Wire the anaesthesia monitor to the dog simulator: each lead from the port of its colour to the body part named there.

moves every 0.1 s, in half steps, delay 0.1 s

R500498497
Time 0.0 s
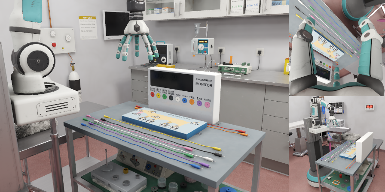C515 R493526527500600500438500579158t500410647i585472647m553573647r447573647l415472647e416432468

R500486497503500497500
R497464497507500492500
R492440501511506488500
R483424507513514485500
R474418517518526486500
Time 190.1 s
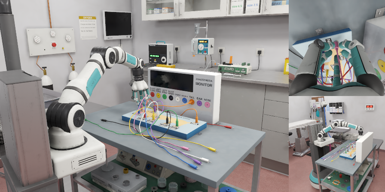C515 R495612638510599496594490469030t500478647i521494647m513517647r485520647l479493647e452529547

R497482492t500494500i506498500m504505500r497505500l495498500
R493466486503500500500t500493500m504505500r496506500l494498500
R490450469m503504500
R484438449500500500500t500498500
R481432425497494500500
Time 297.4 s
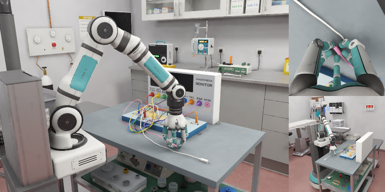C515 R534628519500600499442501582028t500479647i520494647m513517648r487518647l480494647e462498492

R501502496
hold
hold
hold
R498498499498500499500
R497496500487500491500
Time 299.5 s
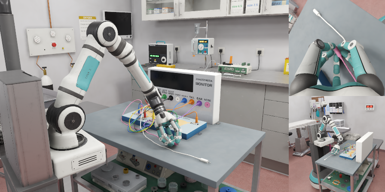C515 R533625520541570441460572557015t500485642i511496641m511511644r489511643l489496642e460504513

R496492505472500478500t500506497i489504493m488489490r511489491
R497494500485500490500
R498496496495500496500
R500498497
hold
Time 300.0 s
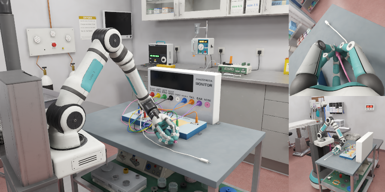C515 R532623521549552430470585543011t500488641i510496641m511509643r490510642l490496641e461508520

R498500499502500501500
R502502494516500512500
R505506488536500526500
R506506484546500533500
R506502487547500534500
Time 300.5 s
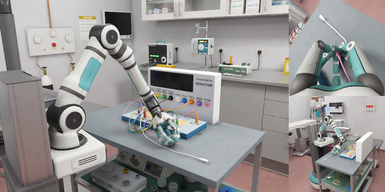C515 R533625520541569441460572557011t500488641i510496641m510509643r490510642l490496641e460505514

R507500492531500522500
R503498497512500508500
hold
hold
hold
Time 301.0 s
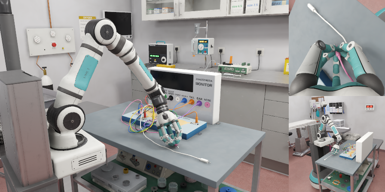C515 R533626520531584455452555568011t500488641i510496641m510509643r490510642l490496641e458500504

Rm488490491
hold
R498500496
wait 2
R500498497
hold
R500492497503500500500i489504493
R499480502505498497500
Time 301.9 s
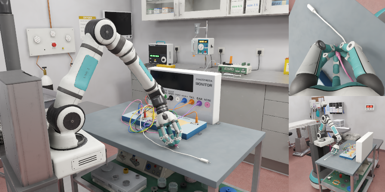C515 R533626519531584455452555568011t500488641i510496641m510509643r490510642l490496641e458500504

R499462507507496492500
R502444515509490489500r511490492
R509428524512480486500
R518416537516466482500
R529414549519452479500r511490491
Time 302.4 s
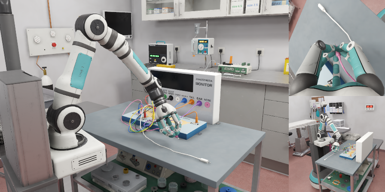C515 R534614523541584464450554568011t500488641i510496641m511509643r490510643l490496641e449494497

R536422553516444479500l512504492
R542434555510442480500
R545446558507440480500
R546456559504440480500
R551466561500440479500
